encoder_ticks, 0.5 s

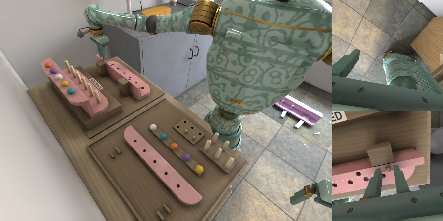R joints 142 123 -109 75 108 -130 21, 139 -747 123, 1 -1 -100, -36 -93 1, 24. L joints 76 49 -74 95 114 -112 80, 498 277 111, 0 0 -100, 0 -100 0, 110. Torso joints 368. Base. Camera 796 -84 638, -63 -25 -74, -42 91 5
3669,3445,811,2904,3274,569,2286,24,2910,2603,1201,3127,3341,778,2964,110,368,0,0,2048

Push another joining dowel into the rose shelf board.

3584,3466,834,3078,3382,530,2462,28,2909,2604,1202,3126,3340,779,2962,110,368,0,0,2048
